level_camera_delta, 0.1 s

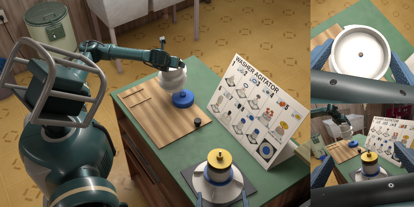R 117 865 480, 8 6 99, 99 -11 -7, 110. L -3 975 1213, 25 71 66, 94 -1 -34, 99. Base. Camera 1202, -6 71 70, 100 8 0

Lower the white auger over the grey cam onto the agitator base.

R500500500 L511490475500519500494 B500500500
